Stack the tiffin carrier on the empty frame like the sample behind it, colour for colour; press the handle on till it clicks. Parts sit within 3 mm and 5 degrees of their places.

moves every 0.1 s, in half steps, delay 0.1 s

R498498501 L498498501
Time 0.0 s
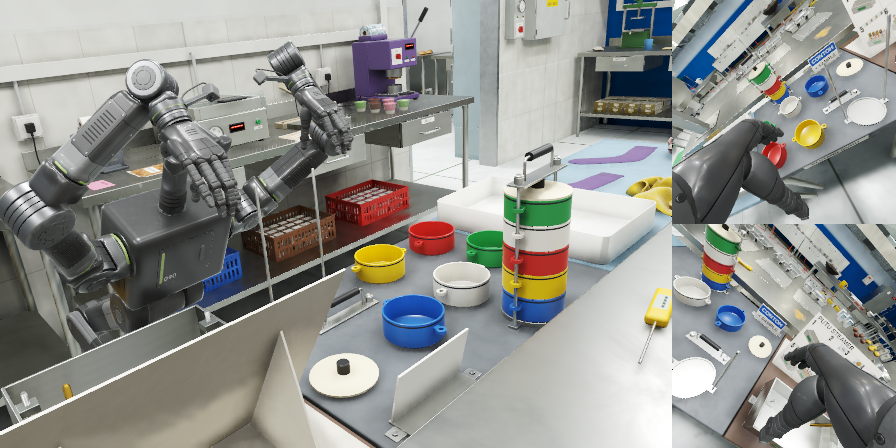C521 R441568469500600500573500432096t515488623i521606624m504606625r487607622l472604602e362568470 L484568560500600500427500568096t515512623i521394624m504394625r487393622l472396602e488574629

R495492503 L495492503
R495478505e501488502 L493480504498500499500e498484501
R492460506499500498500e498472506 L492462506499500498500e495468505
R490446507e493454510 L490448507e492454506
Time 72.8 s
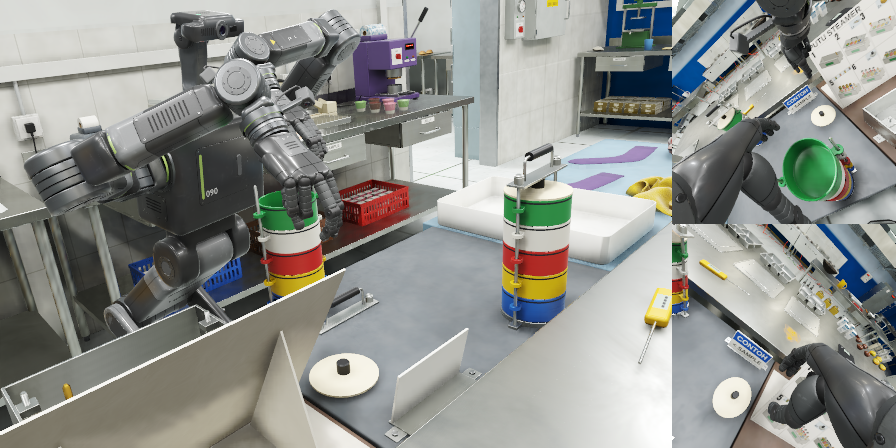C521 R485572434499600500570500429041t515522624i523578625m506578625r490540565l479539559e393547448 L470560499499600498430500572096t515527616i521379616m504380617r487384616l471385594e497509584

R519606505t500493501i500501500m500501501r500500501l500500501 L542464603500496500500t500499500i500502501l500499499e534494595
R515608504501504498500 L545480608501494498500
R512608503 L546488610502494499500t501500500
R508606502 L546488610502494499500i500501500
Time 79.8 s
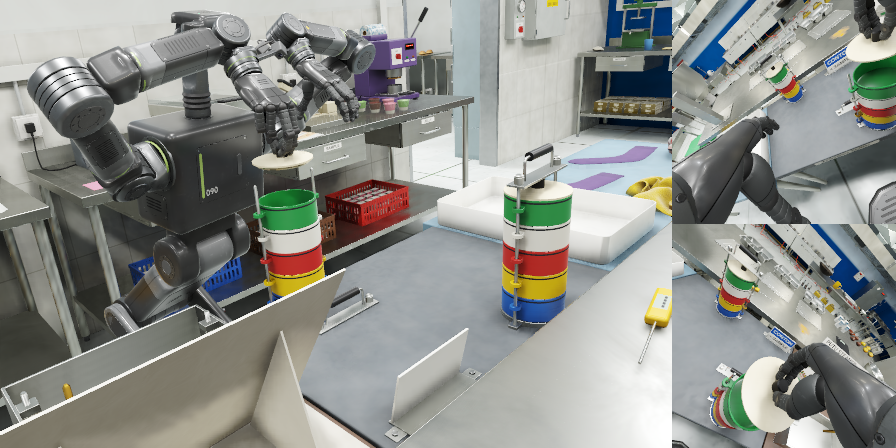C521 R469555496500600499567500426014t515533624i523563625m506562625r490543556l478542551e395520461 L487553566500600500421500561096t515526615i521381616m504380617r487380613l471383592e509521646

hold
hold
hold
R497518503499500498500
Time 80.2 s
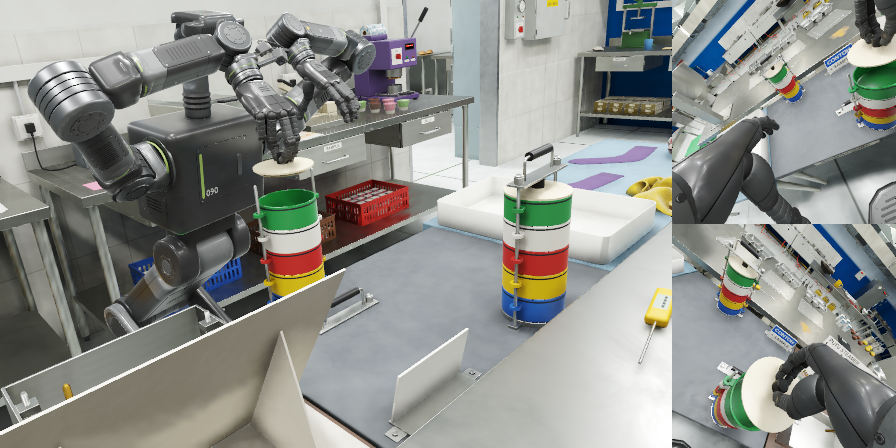C521 R469556495500600500567500426014t515533624i523563625m506562625r490543556l478542551e395521460 L487553565500600500421500561096t515526615i521381616m504380617r487380613l471383592e509521646

R495538503499500496500
R496552501
R496548499
R498544499501498498500
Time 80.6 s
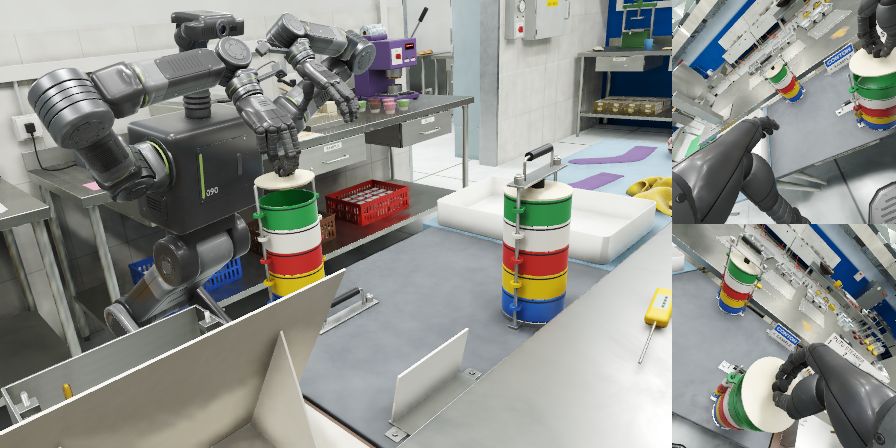C521 R468565496502600499567498426014t515533624i523563625m506562625r490543556l478542551e395525458 L487553565500600500421500561096t515526615i521381616m504380617r487380613l471383592e509521646

R498536501
R498526501
R498518501
R498508499
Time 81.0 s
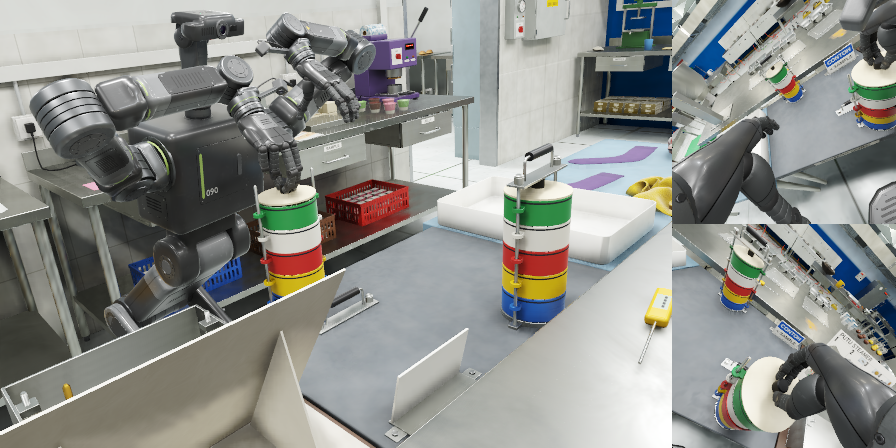C521 R468571496502600499568498426014t515533624i523563625m506562625r490543556l478542551e395527457 L487553565500600500421500561096t515526615i521381616m504380617r487380613l471383592e509521646

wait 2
Rt500516495
hold
R498500499
hold
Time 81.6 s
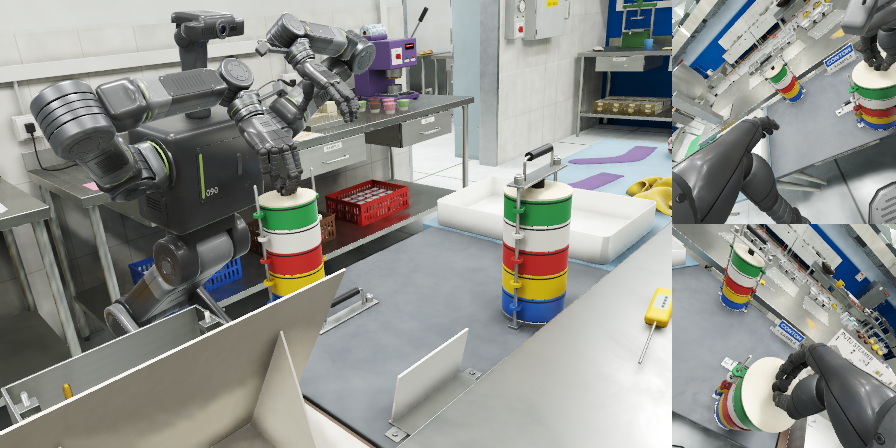C521 R468572496502600499568498426014t515533624i523562625m506562625r490543556l478542551e396528457 L487553565500600500421500561096t515526615i521381616m504380617r487380613l471383592e509521646

hold
hold
Lt500497502i501503503m501502501r500508503l500501501
Lt503493505i502508506m501507504r500541503l501520512
Lt502489507i502511507m502511507r502573478l505559508
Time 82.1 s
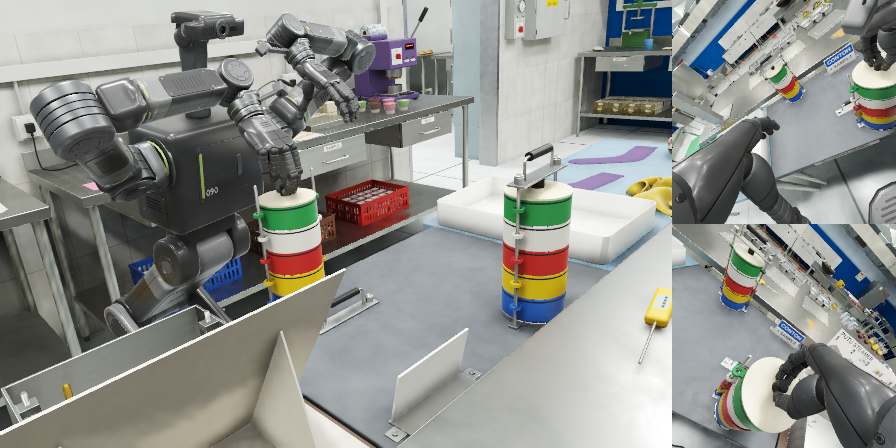C521 R468572495502600499568498426014t514533624i523562625m506562625r490543556l478542551e396528456 L487553565500600500421500561096t516523617i522384619m505383618r487395618l472389597e509521646

Lt501489506i501511506m502511507r503566453l507573480
Li501506503r504533456l506551456
Lt498496501r501507475l504518461
hold
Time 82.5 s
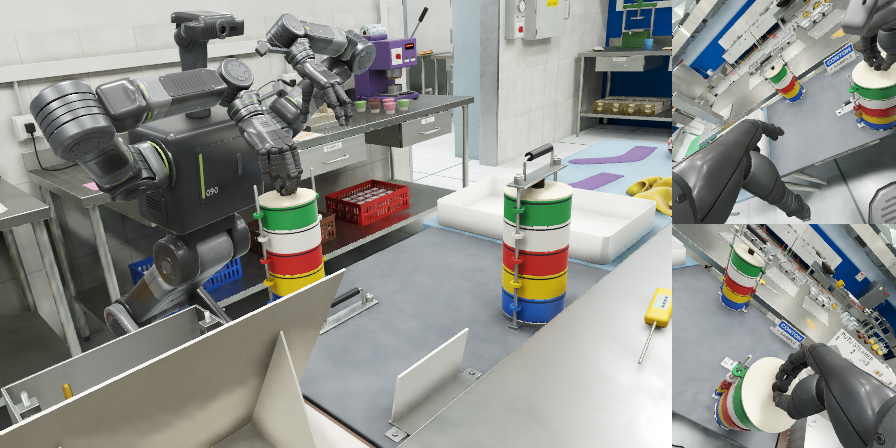C521 R468572495502600499568498426014t514533624i523562625m506562625r490543556l478542551e396528456 L487553565500600500421500561096t516512623i524394624m507393625r490459571l478461565e509521646

Lt499500500r500500498l501500498
Lr500500498l500500498
hold
R499502502t500512497i499493498m500494498 Lt500492502i500503501m500503500r500500498
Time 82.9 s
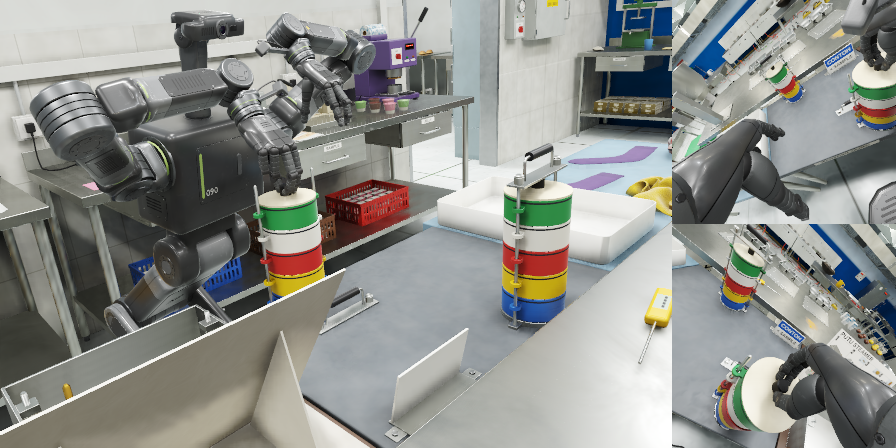C521 R468572495502600499568498426014t514533624i523562625m506562625r490543556l478542551e396528456 L487553565500600500421500561096t515513623i524395625m507393625r490460567l479461561e509521646

R499500502t500504499i500498499m500498499 Lt500488502i500509501m500509500
Rt500499500i500501500m500501500 Lt500489501i500512501m500512500
R498500499t500499500i500502500m500501500 Lt500489500i500510500m500512500
Rt500498500i500502500m500502500 Lt500491499i500509499m500512500
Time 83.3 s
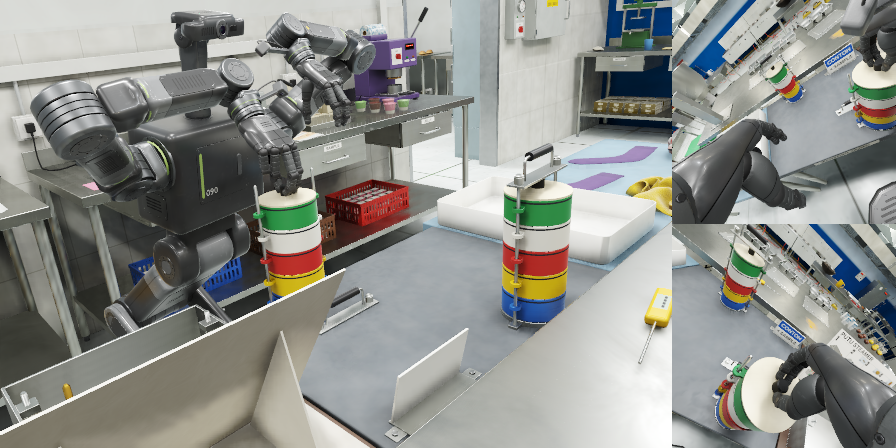C521 R468572496502600499568498426017t514531624i523564625m506563625r490543556l478542551e396528457 L487553565500600500421500561077t515499625i524408626m507406625r490460566l479461560e509521646

Rt500498500i500502500m500502500 Lt500490500i500509500m500512500
Rt500493500i500505500m500506500r500499501l500499501 Lt500488500i500510500m500512500
Rt501486500i500511500m500511500r500499502l500500503 Lt500488500i500511500m500512500
Rt501482499i500511500m500511500r500498506l500499504 Lt500500499i500500499m500501500
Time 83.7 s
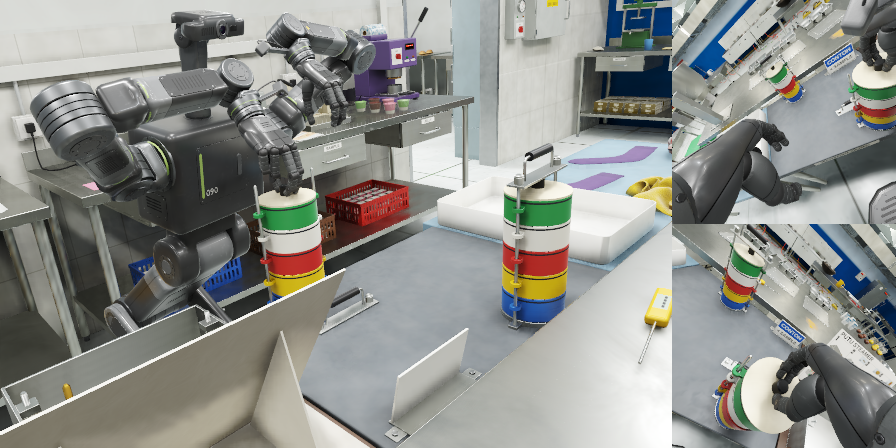C521 R468572496502600499568498426025t514528624i523568625m506568625r490542556l478541552e396528456 L487553565500600500421500561053t515487625i524418626m506419625r490460566l479461560e509521646

Rt501483499m500508500r500499504l501497504 Lt500494499i500503499m500504499r500500499l500500499
Rt500492500r500499507l501498505 Lt500498500i500504500m500503500r500499500l501500500
Rt500501501r500499505 Lt500496500i500505500r500500501
Rt500505501r500499503 Lt500498500i500501500m500501500r500500501
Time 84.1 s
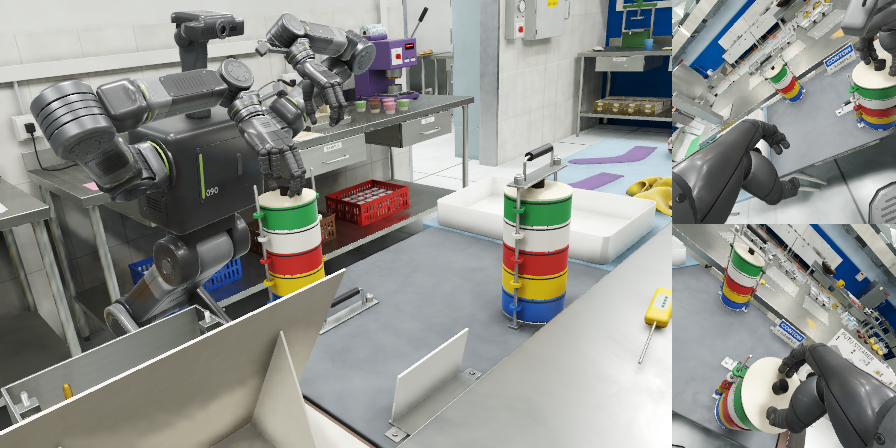C521 R468572496502600499568498426051t515512624i523577625m506578625r490540565l479539558e396528456 L487553565500600500421500561042t515481624i524425625m506425625r490460566l479461559e509521646

Rr500500501l500500501 Lt500489499i500504500m500505499r500500498l500500498
Rr500500501 Lt500499500i500501500m500502500r500500499l499500500
Lt500493499i500505499m500504499r500500498l500500499
Lt500505501i500499500m500498501r500500501l500500501
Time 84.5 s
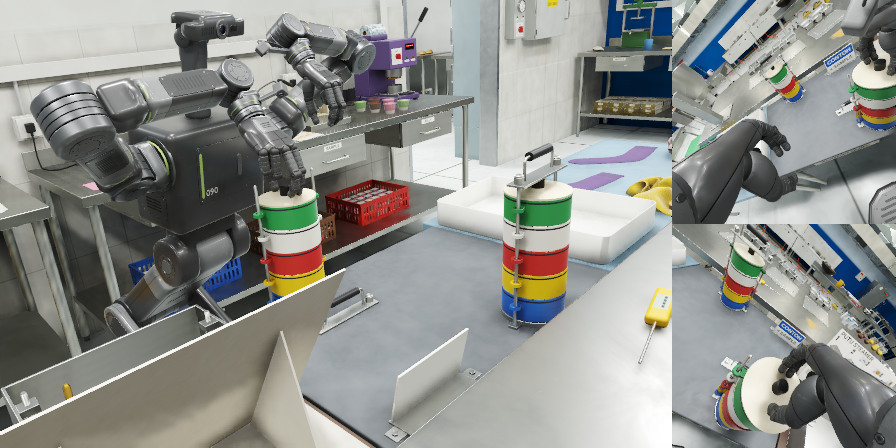C521 R468572496502600499568498426047t515516625i523577625m506578625r490540566l478539559e396528456 L487553565500600500421500561034t515476624i524427625m506428625r490460565l478461559e509521646

R498494499
R498486499 L498494499
R496462499e492480512 L501468490501500502500m500499500
R491438495500502500500 L502444471503500505500
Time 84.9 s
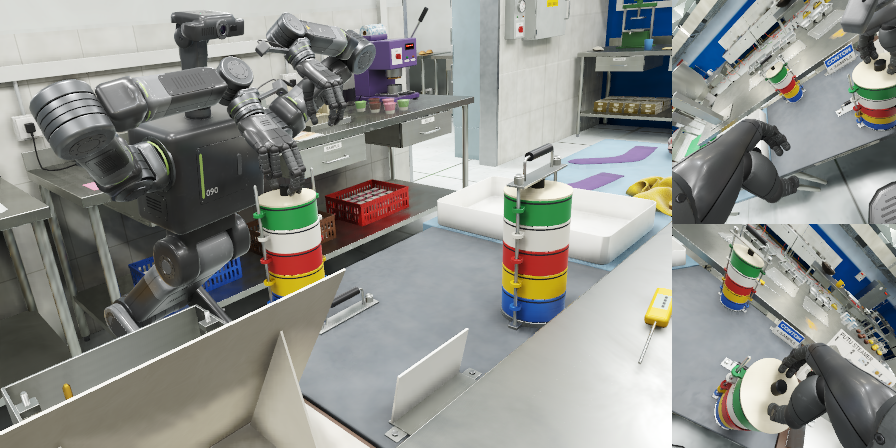C521 R468571495502600499568498426047t515516625i523577625m506578625r490540566l478539559e395528457 L487553565500600500421500561039t515480625i524426625m506426626r490460566l478461559e509521646

R473424484500504500500 L506460435505502512500
R450430470500504500500 L511498401510504517500
R430452453499506502500 L514526382513504522500
R418474444499508502500 L515534380513504522500e516496392
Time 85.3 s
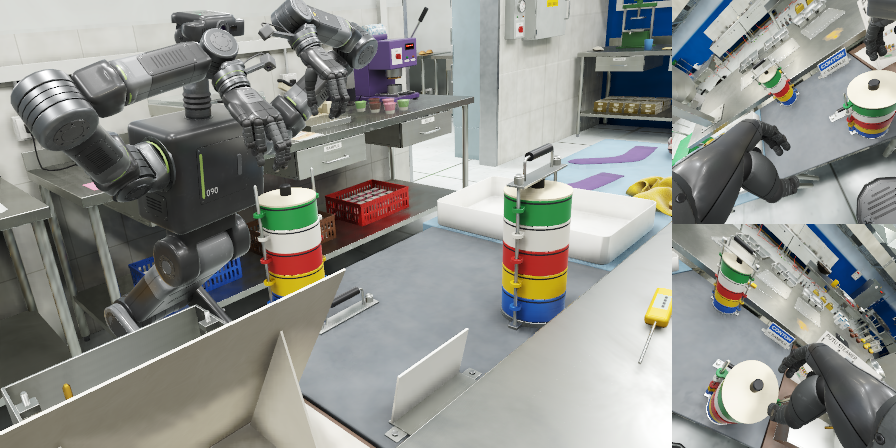C521 R462557492502600499566498425047t515516625i523577625m506578625r490540566l478539559e389524458 L489548551490599505422489562039t515480625i524426625m506426625r490460566l478461559e510516635

R411486440501508502500 L514534382510504524500e511502393
R410490444501508502500 L514534383511504522500e508510390
R409490446499508502500 L514534383511504522500e504518387
R413494447499508502500 L516536384511504522500e499526385
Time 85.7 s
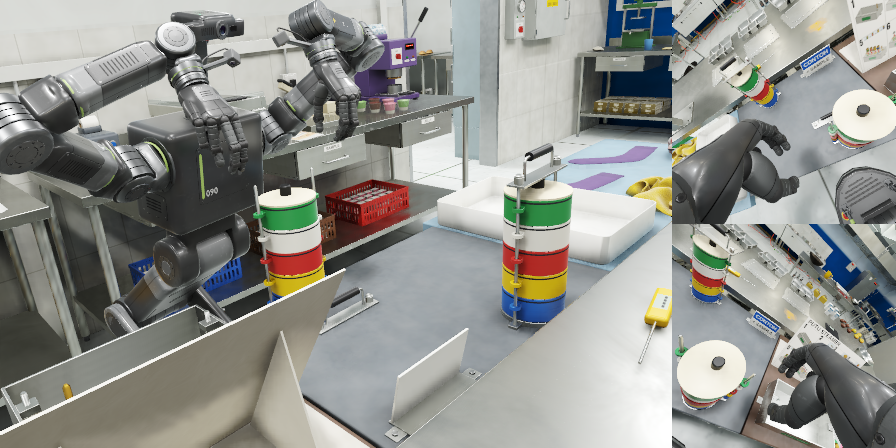C521 R442554478501600500561499421047t515516625i523577625m506578625r490540566l478539559e366533454 L492556524473595516428469562039t515480625i524426625m506426625r490460566l478461559e513518606

R427494455499506502500 L516536384510504524500e492532386
R445496466499504502500 L515536386510504524500
R469496483 L515538388509504521500
R488496497500502500500 L516546390509504521500
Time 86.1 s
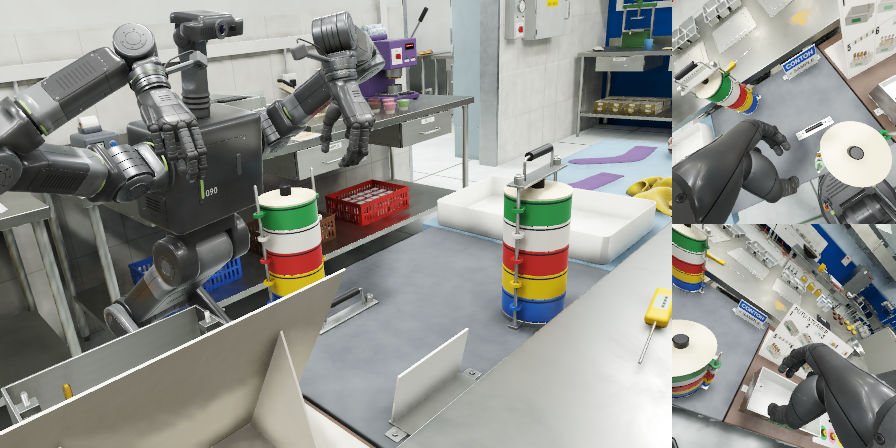C521 R430554470500600500558500419047t515516625i523577625m506578625r490540566l478539559e355540454 L494563501459588524436453561039t515480625i524426625m506426625r490460566l478461559e510525582

L515562402509504519500
L511580416508504517500
L506596440505502512500
L504610462502502509500
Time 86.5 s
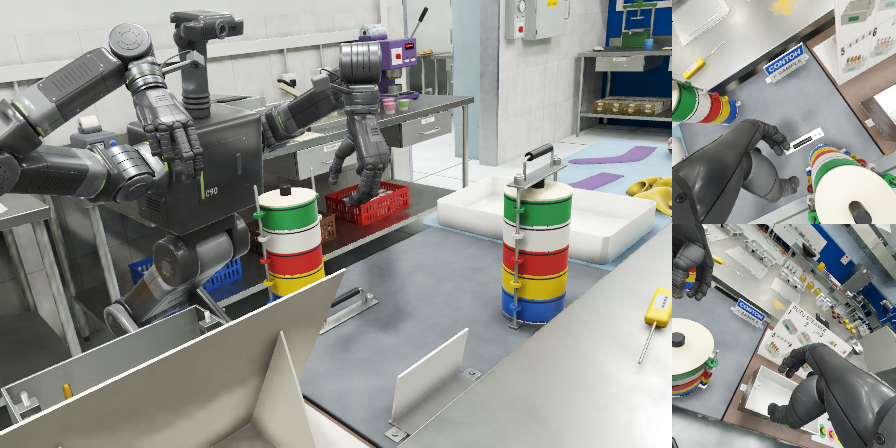C521 R430554470500600500558500418047t515516625i523577625m506578625r490540566l478539559e355540454 L496575485450581530443443560039t515480625i524426625m506426625r490460566l478461559e504535565

L505616483
L503618497
L501618502
L499616502e518578501
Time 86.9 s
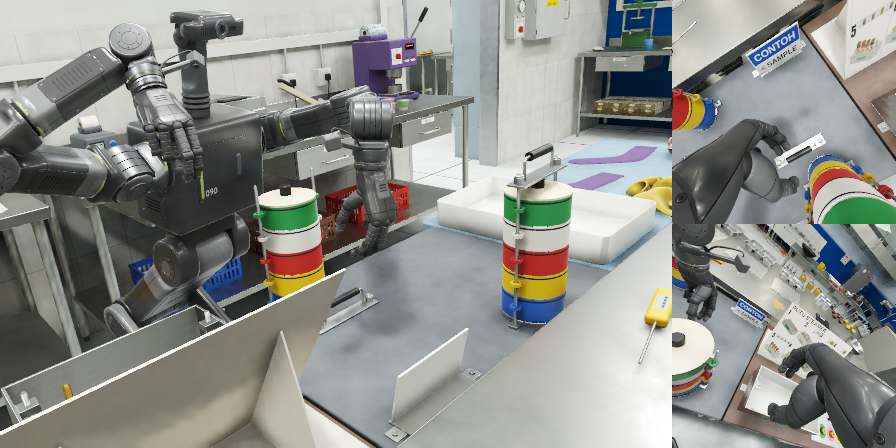C521 R430554470500600500558500419047t515516625i523577625m506578625r490540566l478539559e355539454 L497602481448580531446441560039t515480625i524426625m506426625r490460566l478461559e506552561

L499600502e513570499
L499580502e506552500
L499544504
L499516504
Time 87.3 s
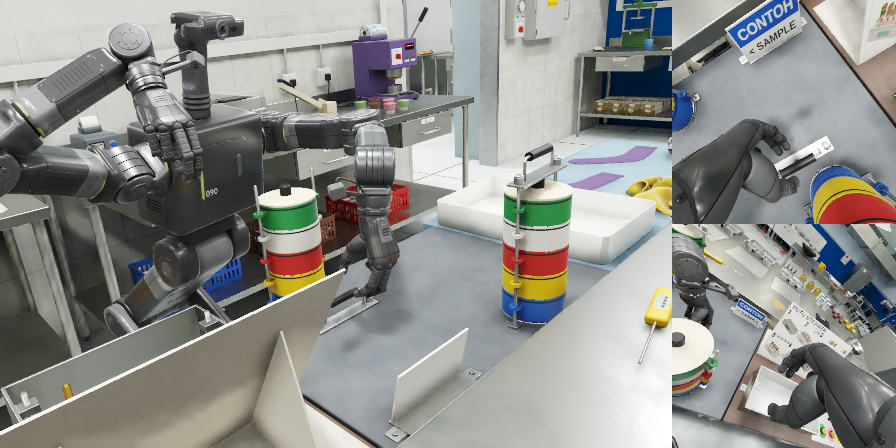C521 R430554470500600500558500418047t515516625i523577625m506578625r490540566l478539559e355540454 L497619481448580531446441560039t515480625i524426625m506426625r490460566l478461559e508563561

hold
hold
hold
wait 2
R501496504 L501496502
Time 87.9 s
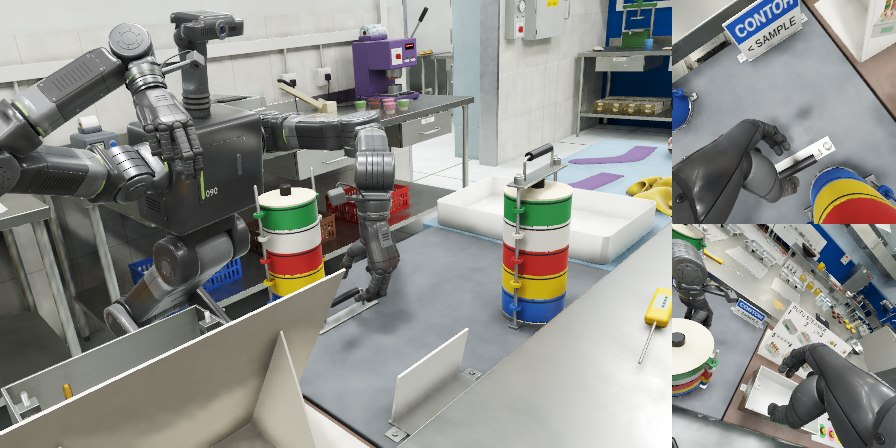C521 R430554470500600500558500418047t515516625i523577625m506578625r490540566l478539559e355540454 L497619481448580531445441560039t515480625i524426625m506426625r490460566l478461559e508563561

hold
R501496504
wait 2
L489512509500498500500t500495500i500505500m500505500
L479528515
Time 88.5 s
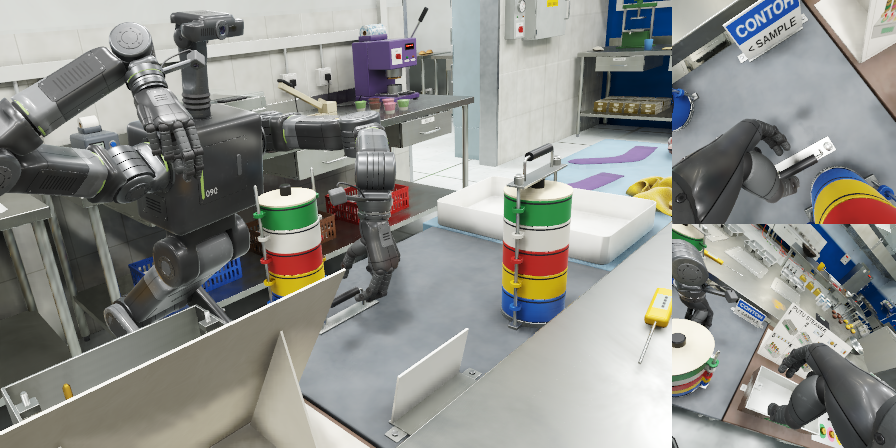C521 R431554470500600500558500418047t515516625i523577625m506578625r490540566l478539559e356539454 L497619481448580531445441560039t515480625i524426625m506426625r490460566l478461559e509563561

L476536518
L479530517t500494499m500502499
L487518511t500499500i500501500m500501500
hold
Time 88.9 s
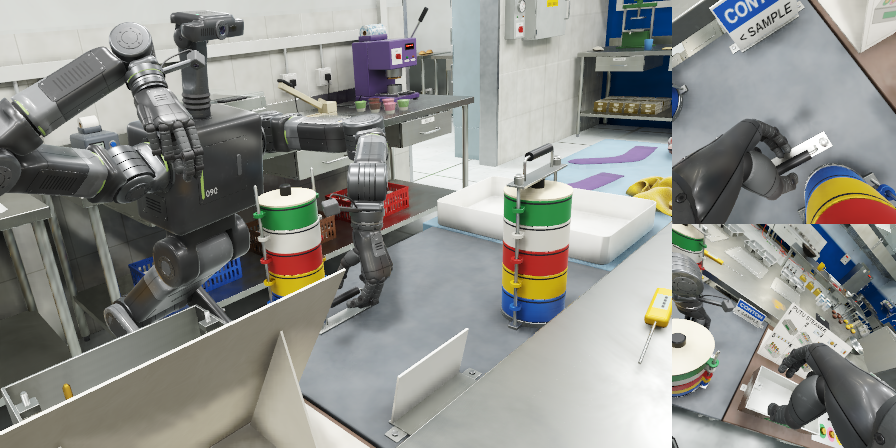C521 R431553470500600500558500418047t515516625i523577625m506578625r490540566l478539559e356539454 L493625484448580530445441559027t515473624i524431625m506431625r490460566l478461559e511566563

R499498504
hold
hold
Lt500495500i500504500m500505500
hold
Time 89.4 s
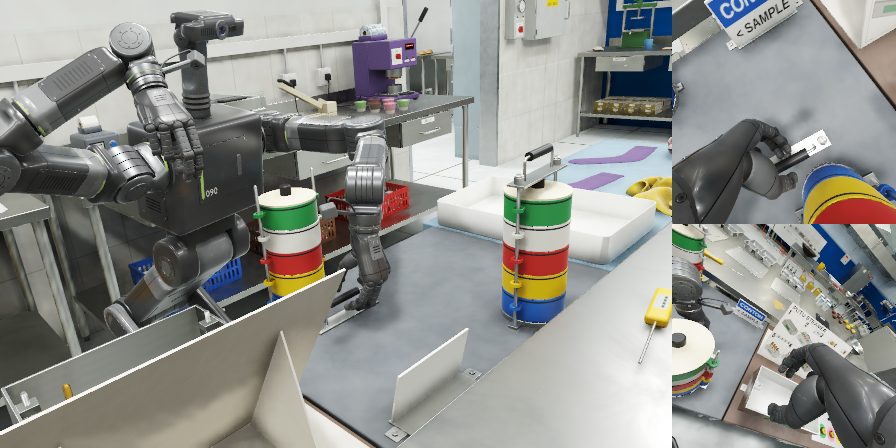C521 R430554470500600500558500418047t515516625i523577625m506578625r490540566l478539559e356539454 L493626484448580531445441559028t515474625i524432625m506432625r490460566l478461559e511566564

Lt500495500i500504500m500505500
Lt500495500i500504500m500506500
Lt500495500i500504500m500505500
Lt500495500i500505500m500503500
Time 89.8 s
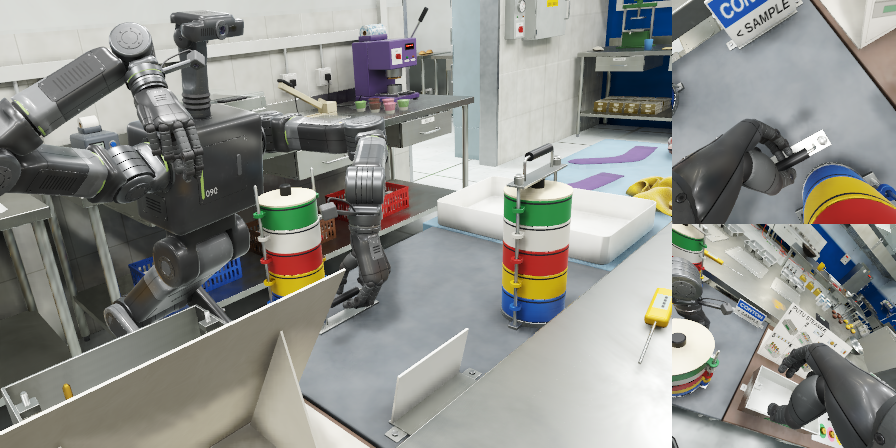C521 R430554470500600500558500418047t515516625i523577625m506578625r490540566l478539559e356539454 L493626484448580531445441559015t515468625i524437625m506439626r490460566l478461559e511566564

Lt500500499i500505500m500500499
Lt500495498i500501499m500504498
Lt501487496i499504498m499507497r500500498l501500498
Lt502479493i498507497m499510496r500500497
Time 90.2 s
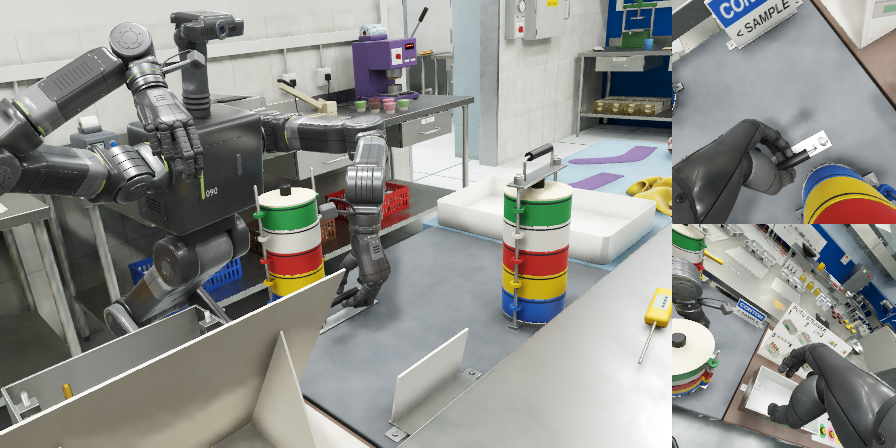C521 R431554470500600500558500418047t515516625i523577625m506578625r490540566l478539559e356539454 L493626484448580531445441559012t515467624i524439625m506440625r490460566l479461559e511566564

L501488502t502478493i498509497m499511496r500500497l501500497
L503474505t502480493r500500497
L505448505m500511495r500500497l501500497
L504424507i499510497r500500497e499458502
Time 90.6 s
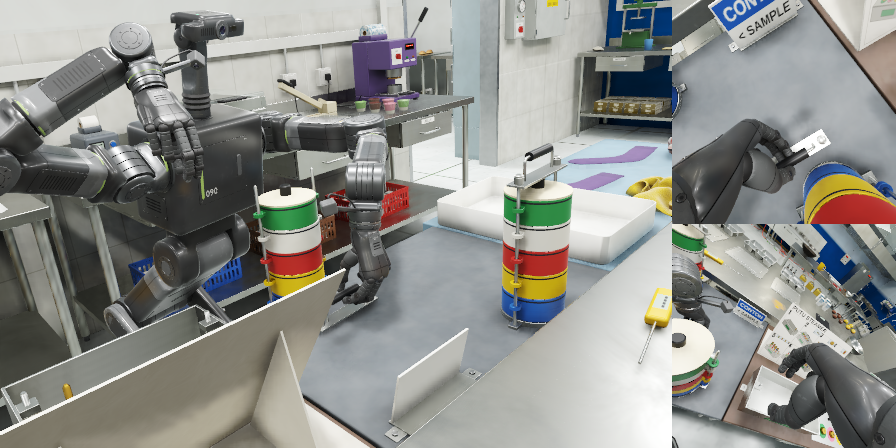C521 R431554470500600500558500418047t515516625i523577625m506578625r490540566l478539559e356539454 L493623484448580531445441559011t515465624i523439625m506440626r490460562l479461556e511565564

L506402508r500500497l500500498e498446501
L507390510t501481493r500499497l500500498e496444501
L509382511e492442500
L509380511r500499498l500499498e487440501
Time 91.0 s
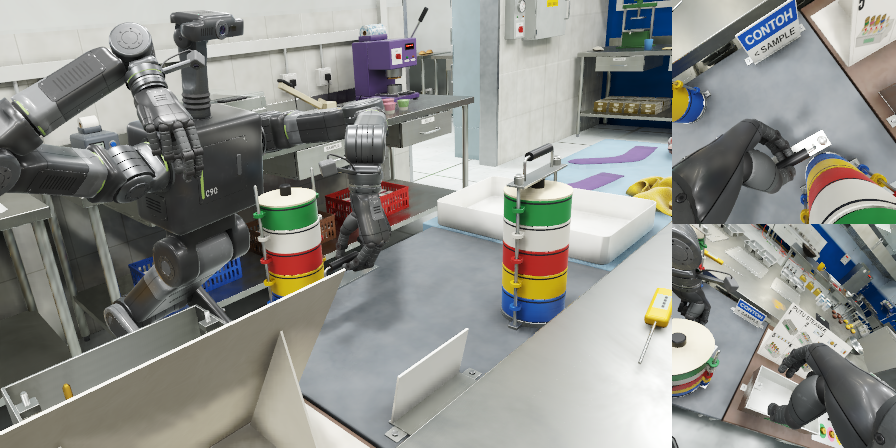C521 R430554470500600500558500418047t515516625i523577625m506578625r490540566l478539559e355539454 L495601486448580530445441559011t516465624i524439625m507440626r490459558l479461553e511553565

L509380511
L507380510
L507382510r499499499l500499499
L505382512
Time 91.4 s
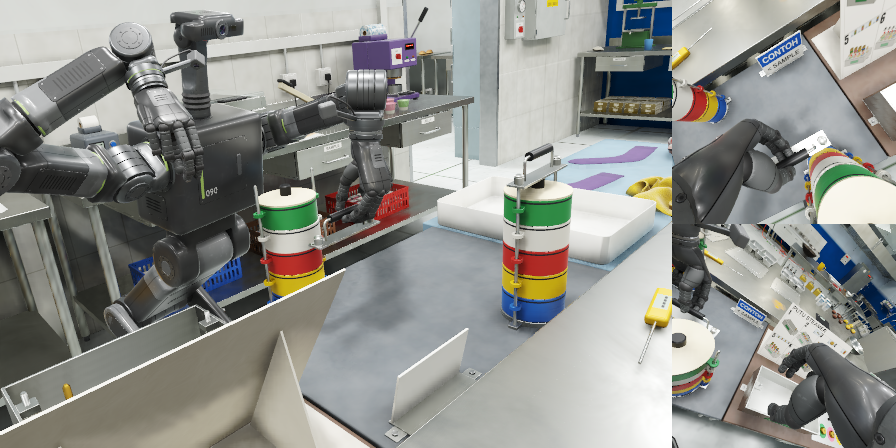C521 R430554470500600500558500418047t515516625i523577625m506578625r490540566l478539559e355539454 L497578487448580530445441559011t516465624i524439625m507440626r490459557l479460551e507542565

L492384514e461440489
L470390519501500498500r500498499l500499500e458430501
L442408523e465434505
L416424524501500498500e473448513
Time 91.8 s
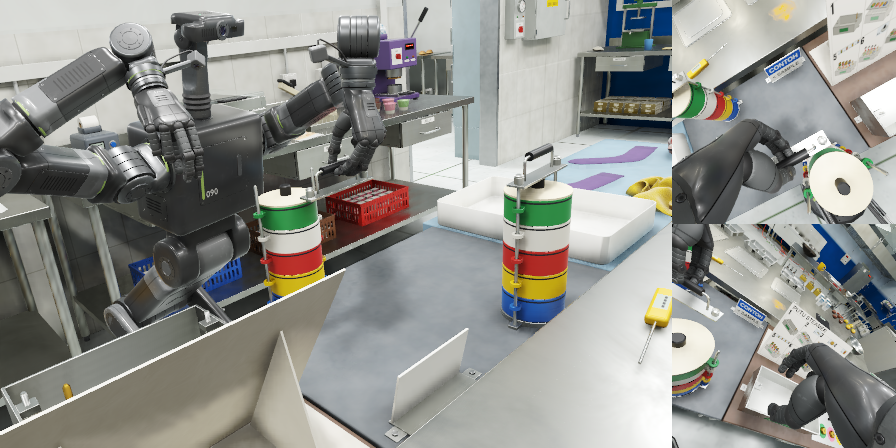C521 R431554470500600500558500418047t515516625i523577625m506578625r490540566l478539559e356539454 L491557490449580530444442559011t516465624i524439625m507440626r490457556l478458551e500529565

L403446527501500498500e477450516
L401458526e474450518
L417480521
L446510514500498500500
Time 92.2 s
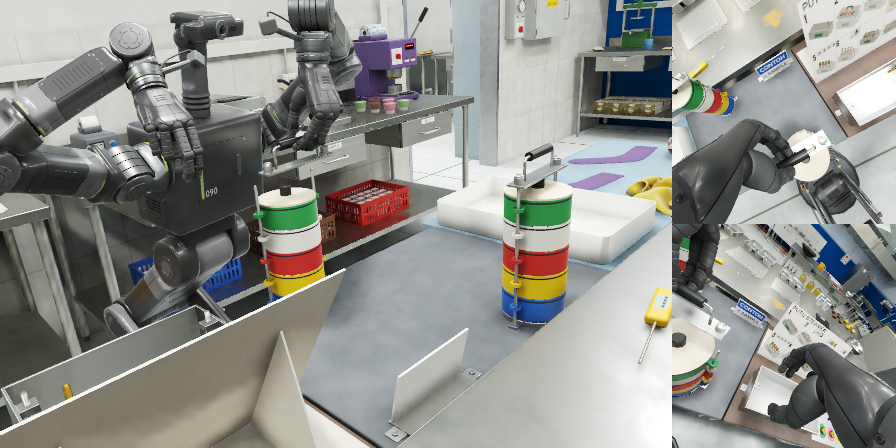C521 R430554470500600500558500418047t515516625i523577625m506578625r490540566l478539559e356539454 L473549494450581531443442559011t516465624i524439625m507440626r490457556l478458551e496520569

L475522510
L494516507
hold
hold
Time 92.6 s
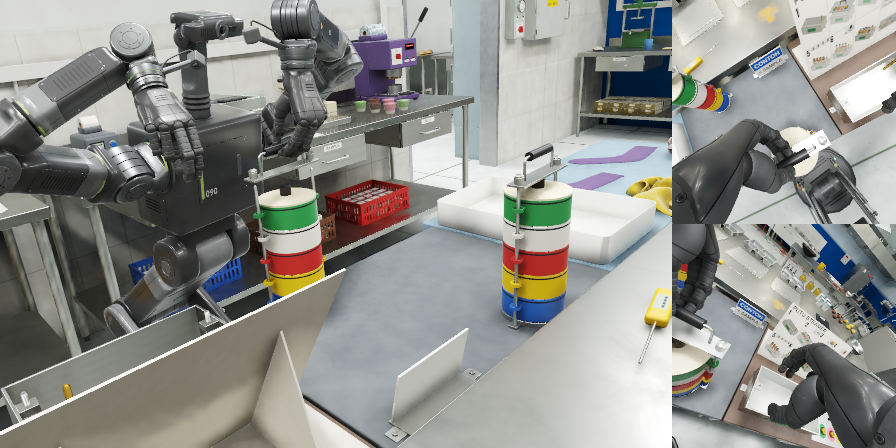C521 R431554470500600500558500418047t515516625i523577625m506578625r490540566l478539559e356539454 L469553495449581530443442558011t516465624i524439625m507440626r490457556l478458551e498521570

hold
L499506502
L501518502498500501500
L501522504
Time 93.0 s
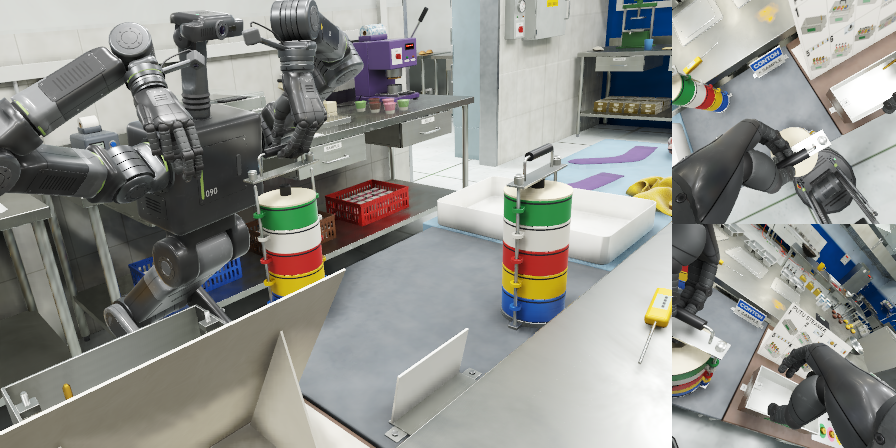C521 R430554470500600500558500418047t515516625i523577625m506578625r490540566l478539559e356539454 L469554495449581530443442559011t516465624i524439625m507440626r490457556l478458551e499522570

L501518504
L499516504
L499514502
hold
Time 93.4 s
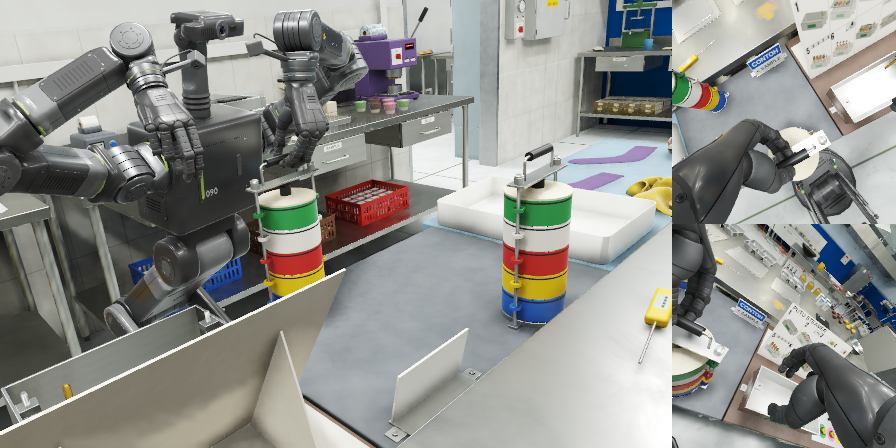C521 R431554470500600500558500418047t515516625i523577625m506578625r490540566l478539559e356539454 L469558495449581530443443559011t516465624i524439625m507440626r490457556l478458551e501523570

hold
hold
R490498475 L499498504t501486495i499507497m499509496
R482498445 Lt500495499i500502499m500503499
